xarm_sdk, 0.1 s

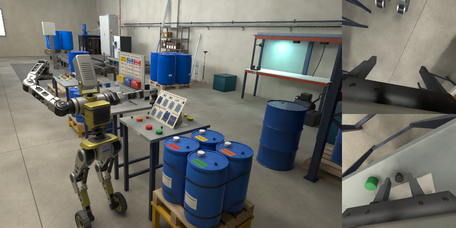R 115 -772 28, -24 10 -97, -40 -92 0, 42. L 470 168 331, 0 0 -100, 0 100 0, 110. Base. Camera -1631 852 804, 65 -69 -32, -72 -69 4
right.set_servo_cartesian([115.3, -771.8, 27.8, -180.0, 14.9, -23.3])
right.set_gripper_position(327)
left.set_servo_cartesian([469.8, 168.1, 331.0, 180.0, 0.1, 180.0])
left.set_gripper_position(850)
base.move(0.0, 0.0, 0.0)

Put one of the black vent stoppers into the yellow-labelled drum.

right.set_servo_cartesian([114.3, -771.5, 26.8, -179.9, 14.9, -23.3])
right.set_gripper_position(64)
left.set_servo_cartesian([469.8, 168.2, 330.6, 180.0, 0.1, 180.0])
base.move(-0.1, 0.0, 0.0)
